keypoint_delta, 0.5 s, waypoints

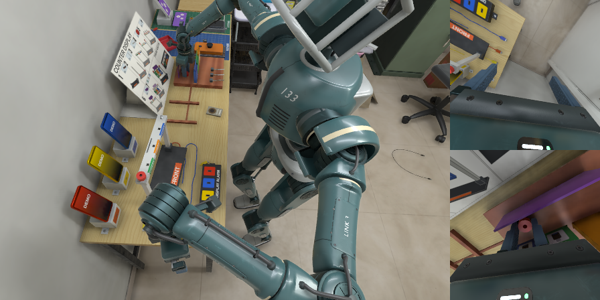R -148 890 1041, -1 100 0, 29 1 96, 27. L -70 594 136, 1 100 -1, 23 -1 -97, 110. Base. Camera 906, 5 84 54, 100 -6 0

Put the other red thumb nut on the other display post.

R500482499508500526492500475 L496502506495499539506499459 B500500500
